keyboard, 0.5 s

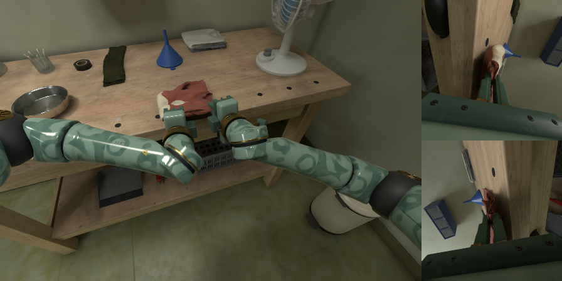R 6 359 429, -36 29 88, 12 96 -27, 8. L -99 358 395, -19 28 94, -6 -96 27, 7. Base. Head 0 50. Camera 1278, 0 77 64, 100 0 0

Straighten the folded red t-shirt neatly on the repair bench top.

R> d2 f10 s7 i1 x8 L> d2 f12 s6 i1 x1
